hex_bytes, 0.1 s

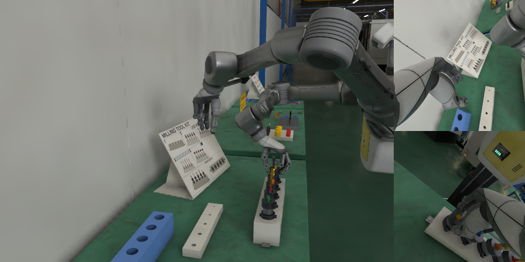R 295 499 1279, 0 100 0, 98 0 -19, 33, tips 15 27 134, 26 77 136, 7 75 135, -11 44 69. L 33 274 1094, 0 100 0, 43 0 -90, 45, tips 14 -20 134, 26 -81 136, 7 -81 135, -11 -43 71. Base. Camera 627, -1 25 97, 100 2 0

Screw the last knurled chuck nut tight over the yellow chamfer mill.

80B8088037F87F5A97D2F7F47CF81A80481080D80381980E8008017E38047F980080080080090C800800800800800800800800800800800800800800800
